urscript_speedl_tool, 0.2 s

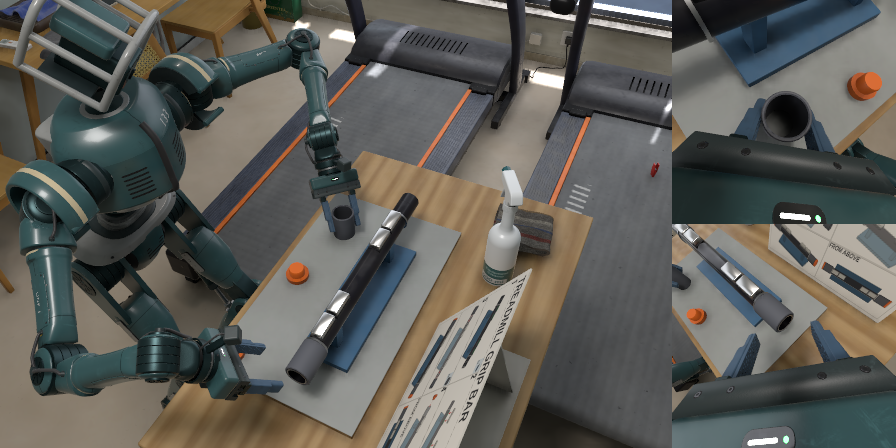R -183 916 544, 64 71 31, 44 0 -90, 72. L -51 1032 988, 19 73 -66, -96 0 -28, 51. Base. Camera 1082, -5 72 69, 100 7 0

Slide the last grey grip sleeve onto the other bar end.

speedl(in_tool([0.000, 0.000, 0.000, 0.00, 0.00, 0.00]), a=5) # right
rq_move(88) # right
speedl(in_tool([-0.002, -0.001, -0.040, -0.02, -0.02, -0.05]), a=5) # left
rq_move(162) # left
set_base([0.000, 0.000, 0.00])
